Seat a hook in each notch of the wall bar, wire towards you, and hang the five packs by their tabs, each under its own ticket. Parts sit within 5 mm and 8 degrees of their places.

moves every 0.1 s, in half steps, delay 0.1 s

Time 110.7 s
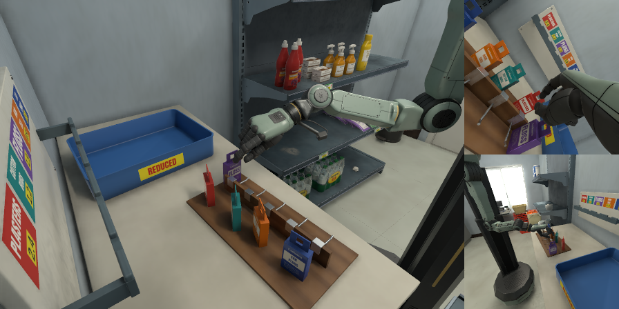C533 R507607409443582502435456438000t529564642i527603650m507542592r487540581e642580426

hold
R498504499
R492520499
R485540501
R480554502
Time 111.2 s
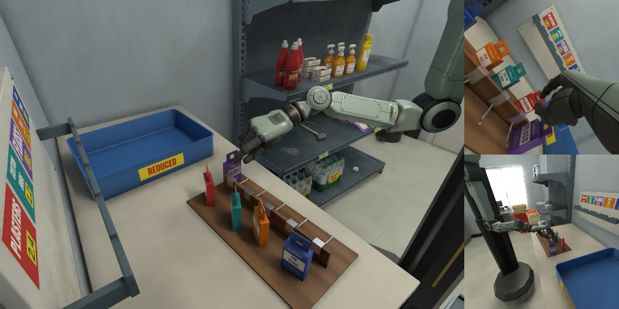C533 R506610409443582502435456438000t529564642i527603650m507542592r487540581e642580426

R480560502503500499500
R483558500
R485552499500502500500
R494542500
R497532501
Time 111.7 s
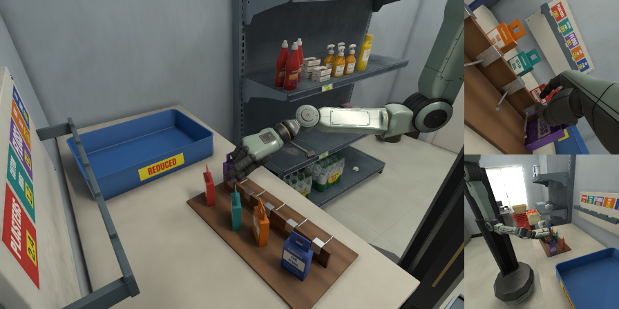C533 R501625409443582503434457438000t529564642i527603650m507542592r487540581e636580426

R500518500
hold
hold
hold
Rt501504498i501494500
hold
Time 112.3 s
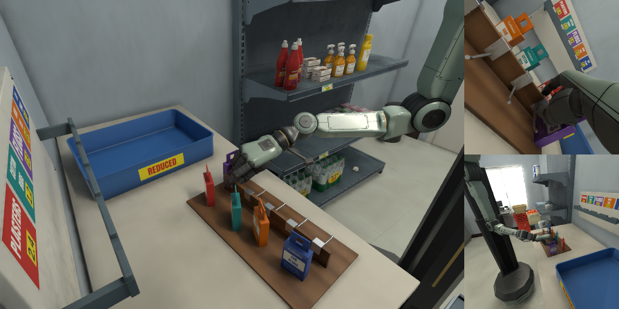C533 R501629409443582503434457438000t529564642i527603650m507542592r487540581e636580426

hold
Rt499505496i500495500
Rt499507495
Rt500508494
Rt500508495
Rt500507497
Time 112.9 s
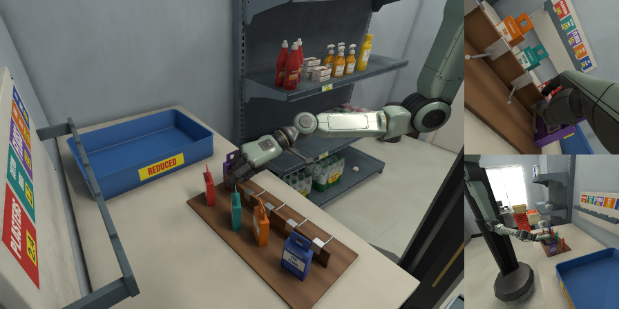C533 R501629409443582503434457438000t529567639i528599650m507542592r487540581e636580426

Rt500505498
hold
hold
R500476500
R498450499
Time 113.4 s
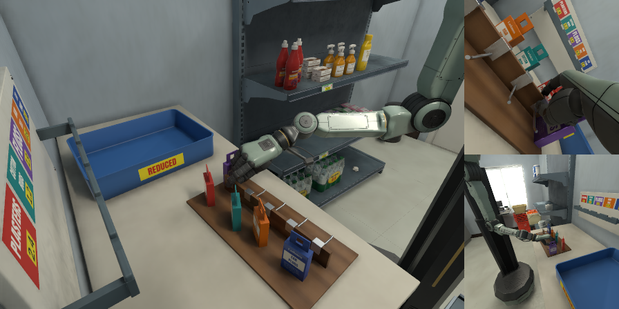C533 R501629409443582503434457438000t529568639i528599650m507542592r487540581e636580426

R492424499
R482410496
R461408491
R443418487500502500500t496500500
R429430486t495499501
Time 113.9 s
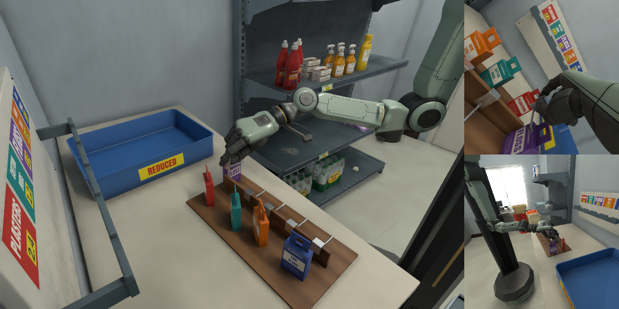C533 R495607408443582503434457439000t529568639i528599650m507542592r487540581e632580426

R421438483501502498500
R419440483501504498500t497502500
R417440482
R419442485500502500500t498505498
R419442485502502501500
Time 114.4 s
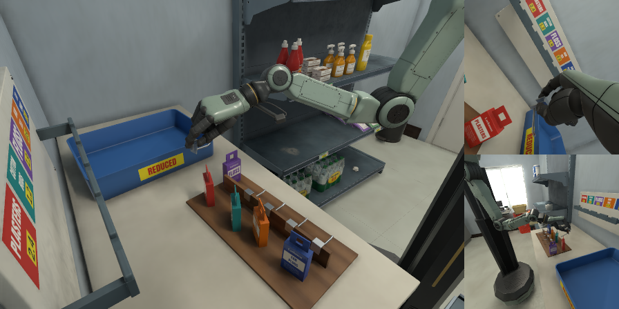C533 R473590404444583505432458440000t525566641i528598650m507542592r487540581e608576426

R419442483502504501500
R419440483500504500500
R419440483
R417442482500502500500
R419442483
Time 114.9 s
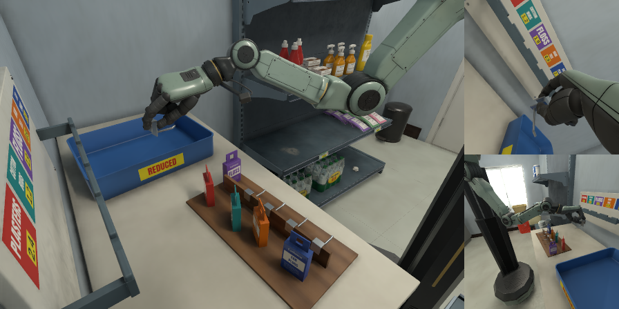C533 R450574399445583507430459442000t525566641i528598650m507542592r487540581e584565423

R419442485502504501500
R416448480
R416456473500502500500
R424470470500502500500
R431484468
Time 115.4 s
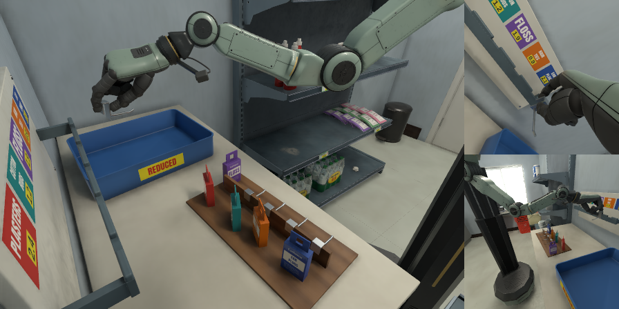C533 R427560393447584509428460443000t525566641i528598650m507542592r487540581e562547419

R441496469
R451502470
R467506478
R486504491499502502500
hold
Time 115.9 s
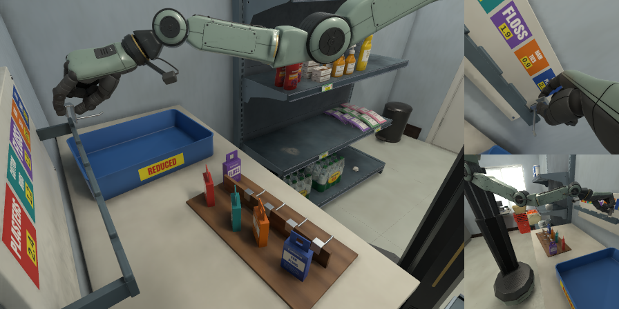C533 R414560386447584509428460444000t525566641i528598650m507542592r487540581e549528414

hold
hold
hold
hold
R499500502
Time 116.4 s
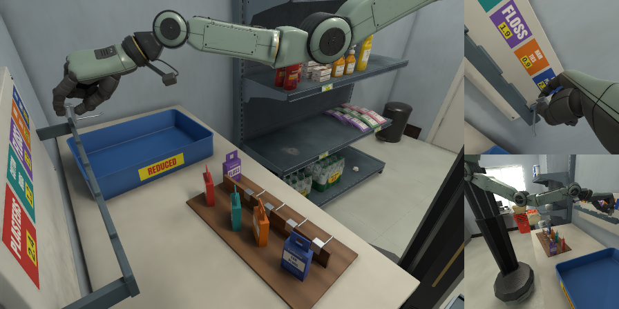C533 R414560386446584510427460444000t525566641i528598650m507542592r487540581e549529414

hold
hold
hold
R501498498503504497500
R502496494506508494500
R503496491509512492500
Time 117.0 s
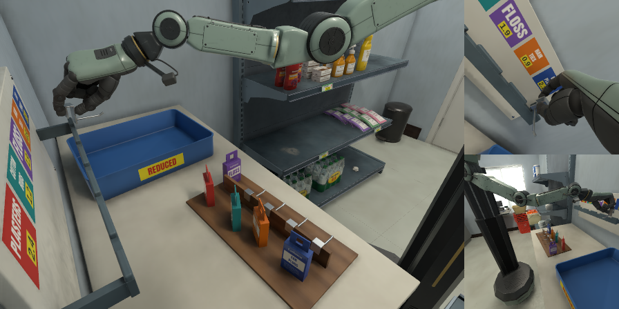C533 R413560386447584511426461445000t525566641i528598650m507542592r487540581e549528413

R503496491509512492500
R503494492509512492500
R502494494509514492500
R502496494507512492500
R502496494506510494500
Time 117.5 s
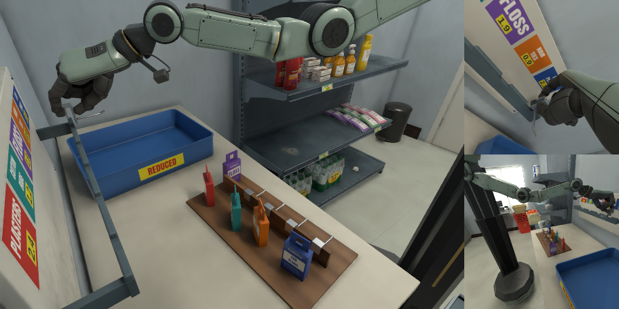C533 R414559385456586524418471451000t525566641i528598650m507542592r487540581e547523408

hold
R501498498502502501500
hold
hold
R500516500500502500500
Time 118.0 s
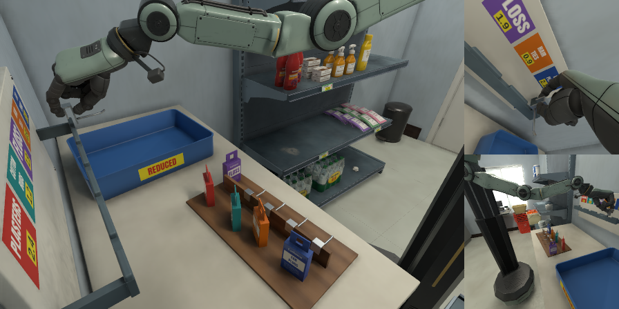C533 R415558384459587528415474454000t525566641i528598650m507542592r487540581e546520405

R498530499
R495530496
R493522496
R497520497
R500522500
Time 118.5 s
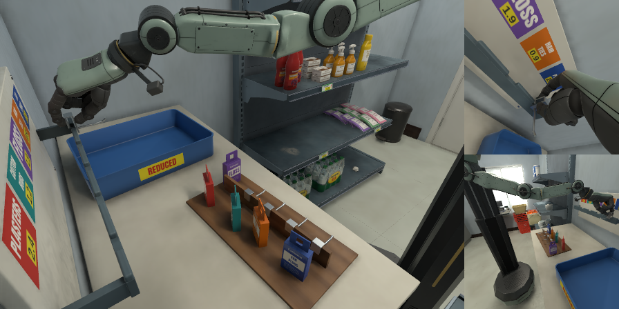C533 R414564384459587529414474455000t525566641i528598650m507542592r487540581e545517405

R502526501499500502500
R501528503498500506500
R501524503
R501518503497500501500
R502510501497500501500
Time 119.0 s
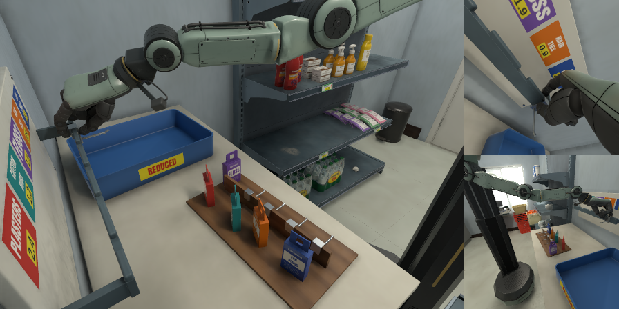C533 R414571384457586528415472455000t525566641i528598650m507542592r487540581e546519405

hold
hold
hold
Rt499497501i500506500
Rt498494501
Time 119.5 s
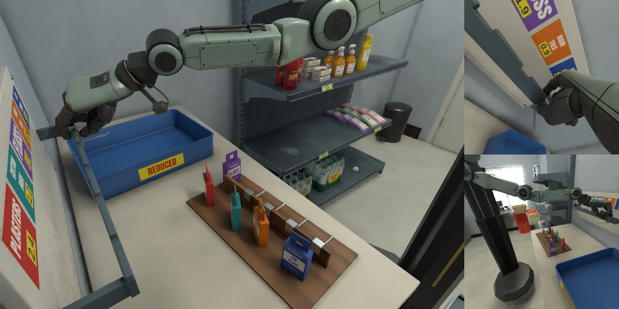C533 R414572384457586527415471456000t525567641i528599650m507542592r487540581e546519405

Ri500506500
Rt499497501
Rt500501500i499500500
Ri499498500
Rt500503499
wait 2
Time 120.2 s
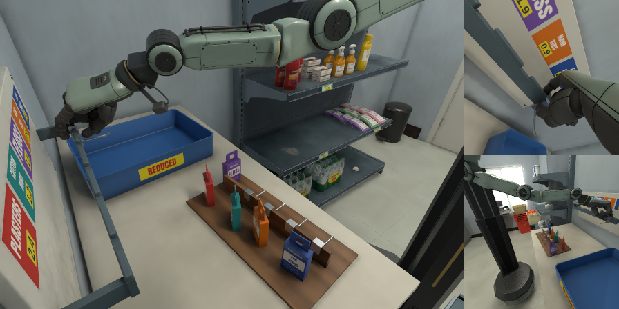C533 R414573384457586527415471456000t525563642i527603650m507542592r487540581e546519405

R500474500
R502452501
R516458503
R532478505500498500500
R539490505
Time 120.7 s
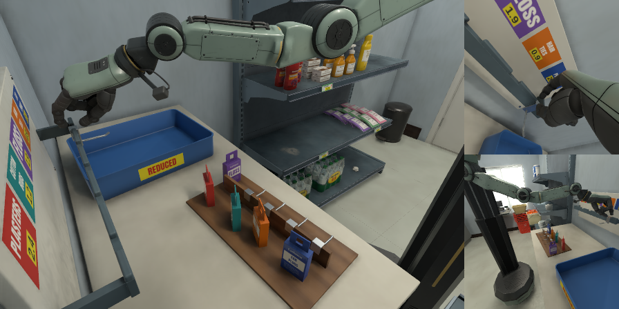C533 R416565384457586527415471456000t525564642i527603650m507542592r487540581e548524406

R536490506499498502500
R542498506497496501500
R558512509497496501500
R573522510497496501500
R585530512497494501500
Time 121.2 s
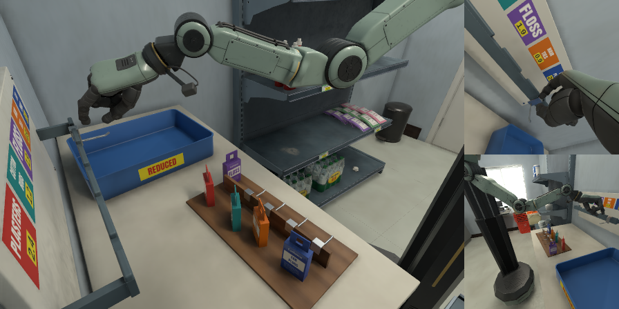C533 R429565386454586524417469453000t525564642i527603650m507542592r487540581e559541409

R595534513497492501500
R599538515497492501500
R599542513498494499500
R597544512498494499500
R597548512497492501500
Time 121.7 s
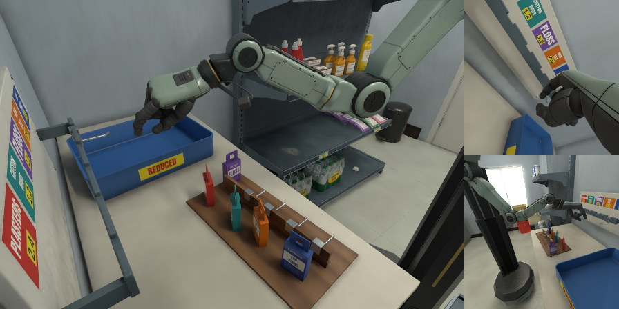C533 R455575389451585519421466449000t525564642i527603650m507542592r487540581e581563414

R597550514497494501500
R594552515497494501500
R592554515497494501500
R591556512497494501500
R591558512497492501500
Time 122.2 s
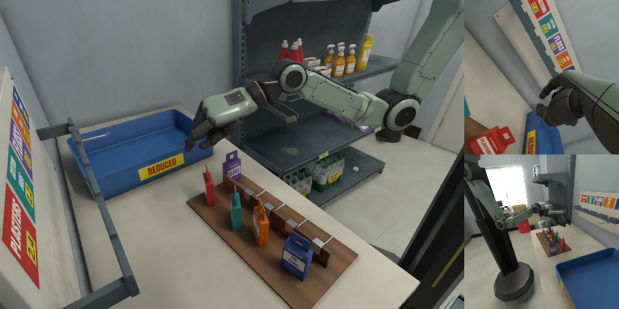C533 R481588392448584513426463444000t525564642i527603650m507542592r487540581e609576421

R589560512497492501500
R588560513497494501500
R587562513498494499500
R575570511498494499500
R556580509497494501500
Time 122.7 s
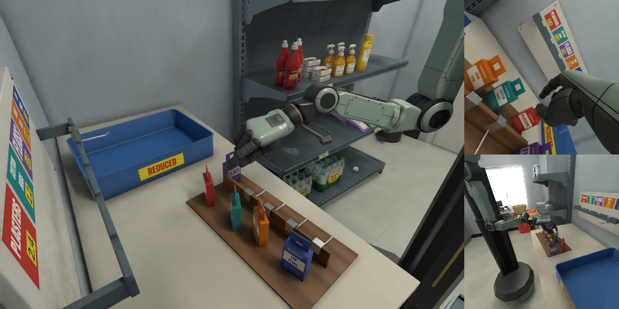C533 R503603395446584508430461441000t525564642i527603650m507542592r487540581e637580426

R534576505
R516564503500498500500
R504540501
R502516501
R500502500
